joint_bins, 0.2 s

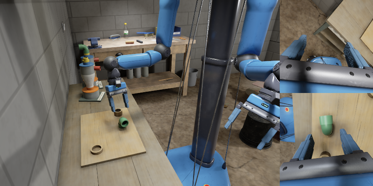R joints 14 1 94 18 -94 94, 451 -236 125, 8 29 -95, 96 -28 0, 66. L joints 35 -12 120 28 -89 153, 423 324 229, 52 -22 -83, -2 -97 25, 94. Torso joints 827. Base. Camera 980 417 615, -65 -62 -44, -68 73 -3

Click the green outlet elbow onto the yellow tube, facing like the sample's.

122 130 116 127 137 124 178 128 128 128 128 128 128 255 128 128 128 128
